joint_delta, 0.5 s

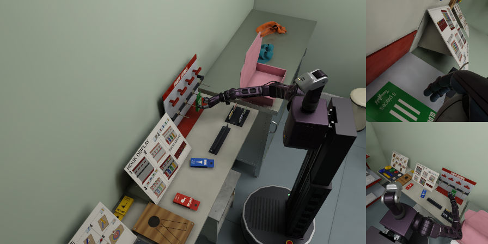R joints 20 51 -27 85 -68 11 39, 608 -312 132, 94 -25 -23, 26 97 0, 67, tips 12 -1 105, 20 79 106, 6 79 105, -9 34 53, -18 33 48. Torso joints 782. Base. Camera 328 1053 1527, 20 -63 -75, -97 -22 -6

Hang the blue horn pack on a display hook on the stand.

R524711298726603279554499t500500500i500499500r500500503l501500502 B500500500
